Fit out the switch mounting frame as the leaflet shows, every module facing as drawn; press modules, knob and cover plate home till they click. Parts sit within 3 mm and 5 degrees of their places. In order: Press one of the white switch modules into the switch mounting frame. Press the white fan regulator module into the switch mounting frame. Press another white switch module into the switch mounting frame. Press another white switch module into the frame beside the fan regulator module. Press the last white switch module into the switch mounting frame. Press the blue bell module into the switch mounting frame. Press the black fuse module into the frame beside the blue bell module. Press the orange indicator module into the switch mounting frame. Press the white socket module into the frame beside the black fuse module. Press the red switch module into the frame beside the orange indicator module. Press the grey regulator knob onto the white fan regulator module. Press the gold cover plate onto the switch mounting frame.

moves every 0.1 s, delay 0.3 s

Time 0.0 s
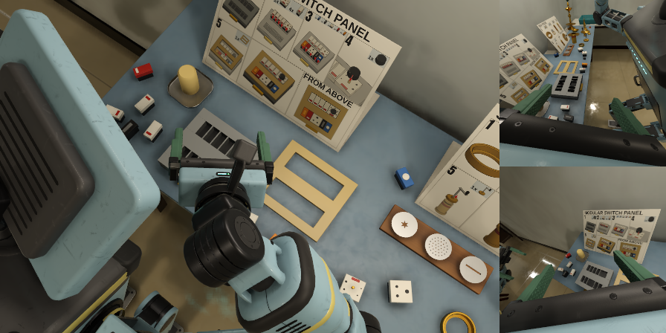C570 R489665320493550586599512501110e538693244 L402695356580545460445526421110e311731377

hold
R500497500 L500497500e491490498
R499490499e499493504 L500490499e478472493
R499481499e498486505 L499482499501500500500e473458490
R499475499501500500500e498480504 L499476500e476453490
R500473499e497478504 L500473500e481453492
R500473500e497477504 L501472500500500499500e486457494
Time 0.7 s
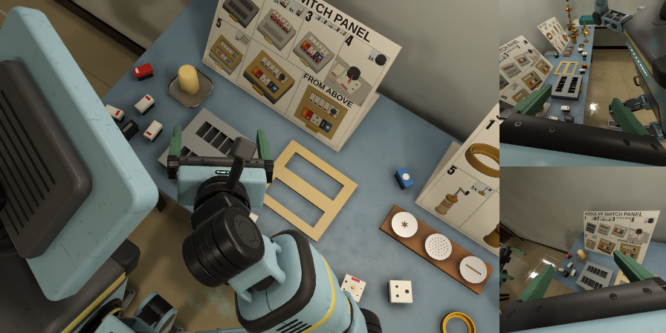C570 R488661320493550586599512501110e538691245 L402692355580545460445527421110e307726376

R500478500e497479502 L500476500e490465494
R500483501e498483499 L500482501e492471494
R501489501e498487497 L501489501e492475493
R502497502499500500500e499495498 L501496501499500501500e493484494
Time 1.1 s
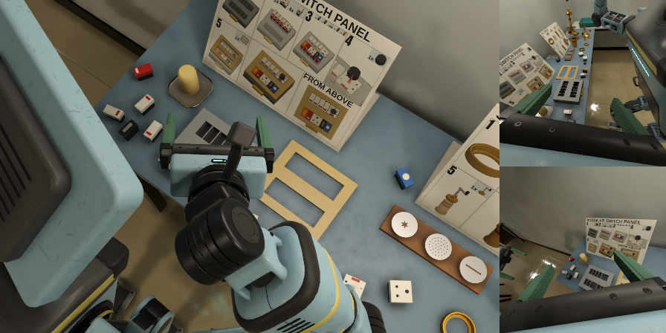C570 R488649319493549587599512501110e536681247 L402680355580545460445527421110e298705373

hold
L500501500
hold
hold
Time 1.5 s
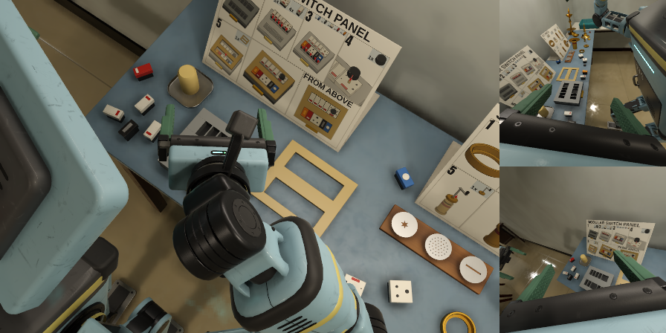C570 R489646320493550586599512501110e536676246 L402676356579545459445526421110e295695370

R496505503499495499500
R492514507498490499500
R486526513497488499500
R481536519497487498460
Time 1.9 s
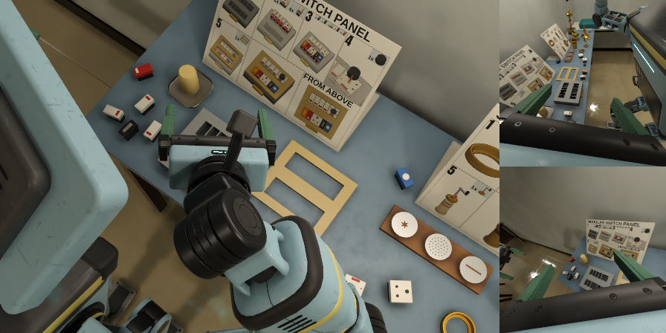C570 R488646320492550586599512502110e536677246 L402676355579545459445526421110e295694370

R478541521497487498460
R477543521497488498460
R478542520498489498472
R478542520498489498500
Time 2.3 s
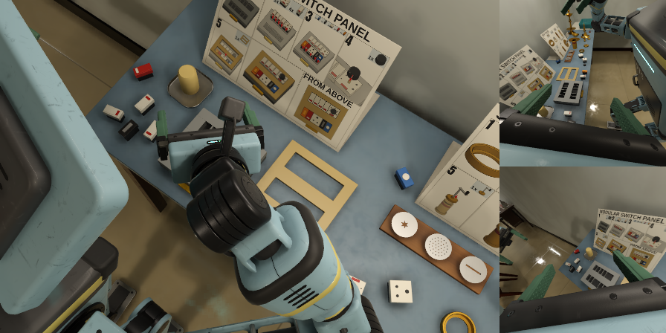C570 R482659327478555581597510520100e535684249 L402676355579545460445526421110e295694370

R478542520498490498500
R478542520499490498500
R479542520499490498500
R479542519498491498500
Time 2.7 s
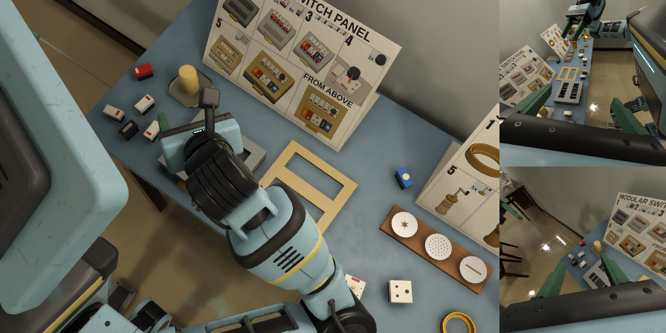C570 R472678336466559574593508536065e533696256 L402676355579545460445526421110e295694370

R479542519498491498500
R479542520499491497500
R479542520499491497500
R478541519499490498500
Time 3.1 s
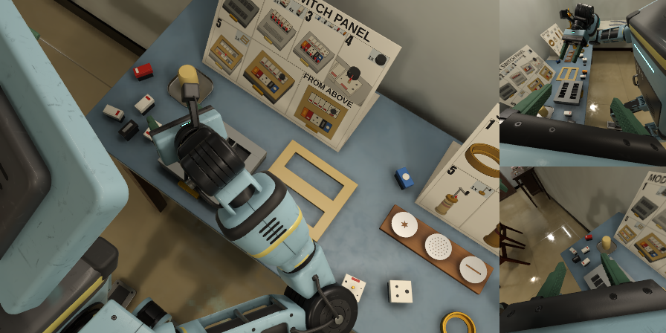C570 R463697345458562567587506549065e528707262 L402676355579545460445526421110e295694370

R479541519499490498500
R479542519499490497500
R479542519499490497500
R480543518499489497500
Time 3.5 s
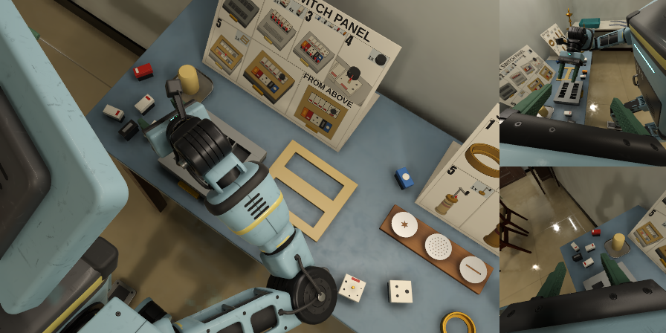C570 R453715354451564558579504562065e522717268 L402676356579545460445526421110e295694370

R482544517500488497500
R483543515500488497500
R488535511499489497500
R493525506500491497500
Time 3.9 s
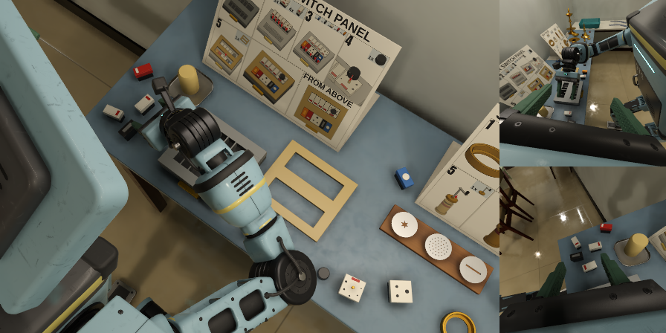C570 R444734363445568548567502574065e514724274 L402676356579545460445526421110e295694370

R497515502
R500507500500499500500
R501502500
hold
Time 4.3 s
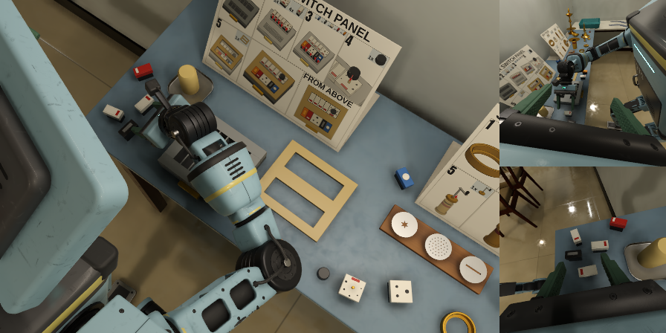C570 R440748367441570539555500583065e508727279 L402676356579545460445526421110e295694370

hold
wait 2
R500512501500500499500
R500524501
R500526501499499500500
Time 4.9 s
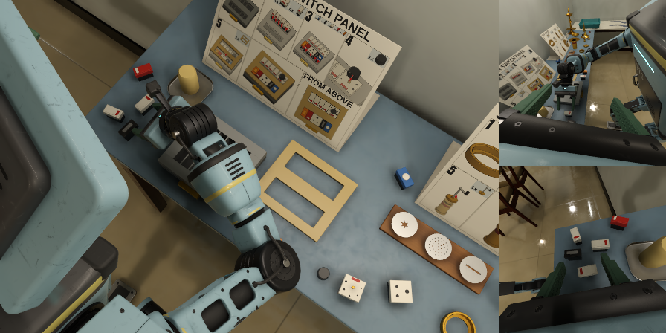C570 R440749367441570539555500584065e507728279 L402676356579545459445526421110e295694370

R501521500
R500515500500500500500
R500510500
R500505500
